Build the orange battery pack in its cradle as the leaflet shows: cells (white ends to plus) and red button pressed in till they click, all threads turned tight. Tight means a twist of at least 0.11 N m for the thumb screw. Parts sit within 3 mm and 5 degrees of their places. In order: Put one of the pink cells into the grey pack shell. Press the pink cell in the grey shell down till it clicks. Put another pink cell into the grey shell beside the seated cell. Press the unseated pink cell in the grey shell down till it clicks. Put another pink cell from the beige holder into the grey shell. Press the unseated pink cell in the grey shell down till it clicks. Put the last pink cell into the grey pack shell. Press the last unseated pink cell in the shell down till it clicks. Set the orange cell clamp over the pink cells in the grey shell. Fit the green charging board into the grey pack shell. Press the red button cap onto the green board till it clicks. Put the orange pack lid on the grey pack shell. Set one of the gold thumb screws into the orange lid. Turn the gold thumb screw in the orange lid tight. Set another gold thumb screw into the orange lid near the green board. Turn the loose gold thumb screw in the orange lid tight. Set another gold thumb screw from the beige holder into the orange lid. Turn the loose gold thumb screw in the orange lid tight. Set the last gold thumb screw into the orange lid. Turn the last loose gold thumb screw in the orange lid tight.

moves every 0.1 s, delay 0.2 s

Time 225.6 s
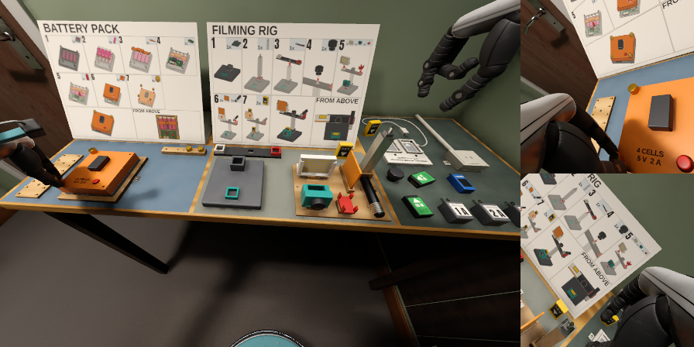C548 R569531322500600500484500599016t515525625i515569626m506543574e626524271 L389571311500600499560499420003t515467624i516441625m506456566e368524230 E491549

L500500500500552499500
L500500500501551499500t500487496m500499498
L500500500501551499500
L500500500500551500500e501491520
L500500500500552500500
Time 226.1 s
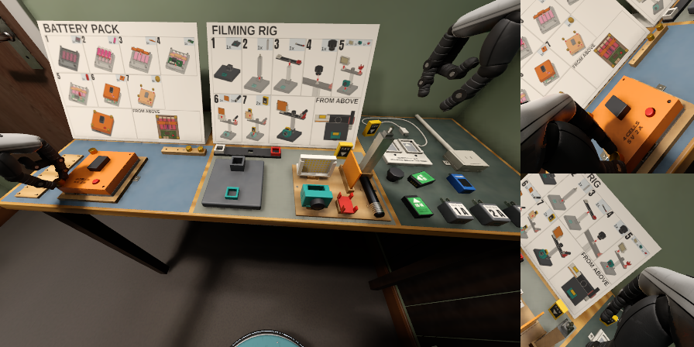C548 R569531322500600500484500599016t515525625i515569626m506543574e626524271 L389571311500600499477499403003t515467624i516442625m506456563e366532219 E491549

L500500500500556500500
L500501500500559500500
L501500500500561500500
L501500500500561500500
L501501500500561500500e528491554
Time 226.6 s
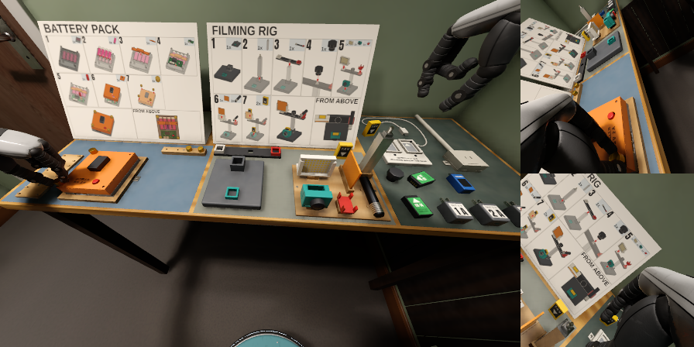C548 R569531322500600500484500599016t515525625i515569626m506543574e626524271 L389571311500600500403500475003t515467624i516442625m506455562e369528236 E491549

L501500500500556501500t500490498i502510497
L501500500499535501500t500497499i501503499
L500501500499511501500t500501500i500499500
L500500500499495502500i499498500
L500500500499484502500t499501500i499498500
